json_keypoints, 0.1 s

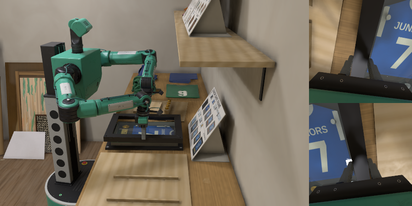R 580 -385 83, 0 1 -100, 16 -99 -1, 40. L 531 -101 81, -1 0 -100, 16 -99 0, 40. Base. Camera 926 -1792 831, -19 91 -36, 98 20 -1
{"right": {"points": [579.4, -385.6, 203.0, 574.8, -355.2, 83.2, 584.6, -414.0, 82.8]}, "left": {"points": [532.5, -100.7, 201.2, 535.9, -130.1, 81.2, 526.2, -71.3, 81.3]}, "base": [0.0, 0.0, 0.000]}

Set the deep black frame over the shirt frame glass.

{"right": {"points": [581.0, -385.8, 195.7, 575.9, -360.0, 76.1, 584.5, -408.6, 75.4]}, "left": {"points": [533.0, -100.6, 193.3, 533.5, -109.4, 73.2, 530.1, -89.7, 73.4]}, "base": [0.0, 0.1, 0.000]}
